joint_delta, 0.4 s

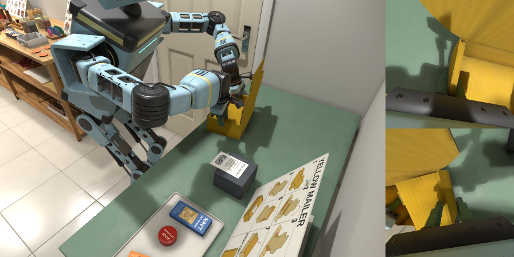R joints 118 32 -101 103 -94 65 -99, 509 -78 98, 12 24 -96, -14 -96 -25, 36. L joints 113 38 -110 103 -122 60 -110, 561 169 23, 40 -5 -92, -13 -99 0, 9. Torso joints 402. Base. Camera 626 -886 715, -23 74 -64, 96 29 0

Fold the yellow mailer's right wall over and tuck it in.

R527390447439462568566501 L490496496493489492506491 B500500500
